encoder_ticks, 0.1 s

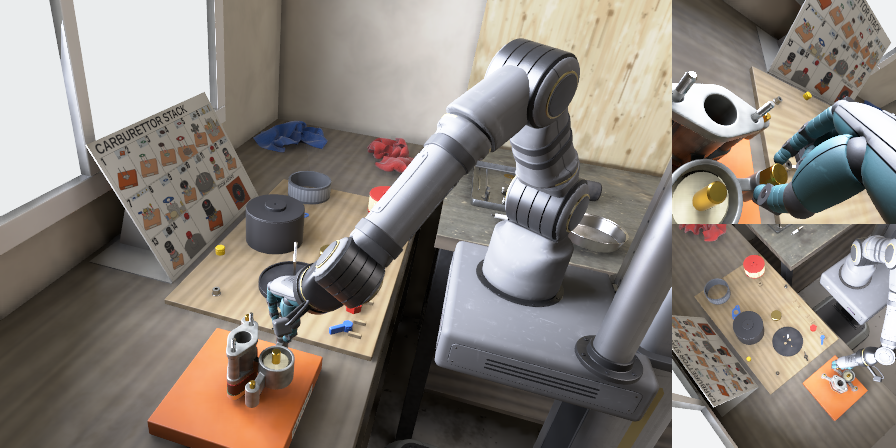R joints -60 32 -6 104 -48 59 125, 403 264 937, 8 -7 -99, 77 -63 11, 13, tips 13 21 105, 13 57 105, 5 37 62. Torso joints 586. Base. Camera 209 779 1430, 21 -84 -49, -95 -29 9
1368,2414,1975,3226,1500,2716,3467,13,13,21,105,13,57,105,5,37,62,586,0,0,2048

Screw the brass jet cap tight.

1367,2307,1948,3406,1274,2476,3409,13,13,21,104,13,56,105,5,37,62,586,0,0,2048
